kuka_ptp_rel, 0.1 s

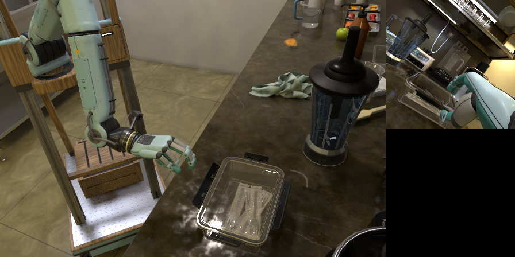R joints -27 48 -16 114 -35 -70 21, 834 236 138, 45 50 -74, 50 55 67, 45, tips 15 17 124, 23 77 125, 6 77 125, -10 40 65, -22 39 59. Torso joints 684. Camera 1424 91 765, -74 23 -64, 35 93 -7

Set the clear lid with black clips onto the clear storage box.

PTP_REL {A1 -0.42, A2 -1.64, A3 -0.95, A4 1.14, A5 -0.79, A6 0.12, A7 0.72}
GRIP(64.6)
SET_thumb({thumb_x 0.0, thumb_y -3.5, thumb_z 0.0})
SET_index({index_x 0.0, index_y 3.6, index_z 0.0})
SET_middle({middle_x 0.0, middle_y 3.6, middle_z 0.0})
